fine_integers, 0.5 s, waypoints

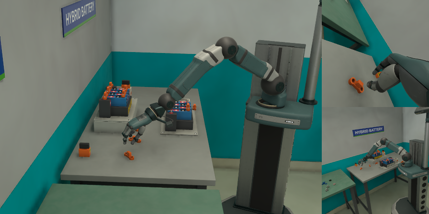R 584 -516 75, 13 -35 -93, 80 -51 31, 13, tips 15 27 124, 16 66 126, 6 44 74. Base. Camera 1938 162 798, -87 -34 -35, -38 93 3
58431,-51609,7499,24393,12858,-704,1285,1495,2723,12448,1569,6650,12577,640,4366,7429,0,0,0

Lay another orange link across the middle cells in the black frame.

58445,-51468,3302,24391,12831,-690,1314,1520,2749,12445,1559,6592,12567,624,4371,7409,2,0,0
